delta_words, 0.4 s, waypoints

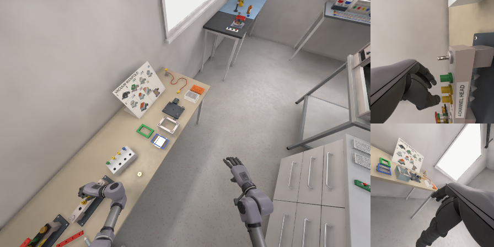R 255 760 100, -9 94 33, -25 -34 91, 96, tips 15 -12 123, 26 105 124, 5 106 125, -16 106 122, -40 102 103. L -591 846 -36, -71 44 -55, 69 29 -66, 25, tips 14 -27 125, 22 -67 126, 5 -67 125, -11 -40 66, -27 -38 59. Base. Head 0 62. Camera 968, 0 88 47, 100 0 0

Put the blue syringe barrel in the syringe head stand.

R right 0 tipaway 0t500500500 L left 5 up 21 near 7 tipaway 18 ccw 14 tipright 9 open 4t501502500i500498500m500498500r500499500l500500500 B500500500
